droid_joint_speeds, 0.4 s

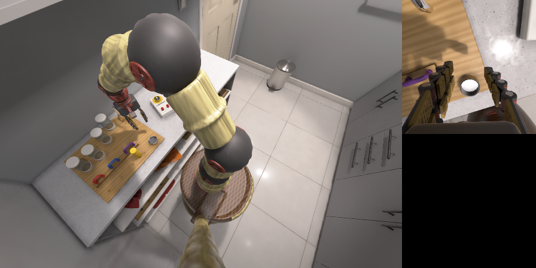R joints 1 -3 32 101 -1 49 18, 513 -13 138, 1 -1 -100, -32 -95 1, 51. Torso joints 174. Base. Camera 11 139 795, 25 -38 -89, -83 -55 0

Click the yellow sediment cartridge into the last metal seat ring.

[-0.48, -0.21, -0.01, 0.19, 0.00, 0.03, 0.48, 0.61, 0.000, 0.000, 0.000, 0.000]
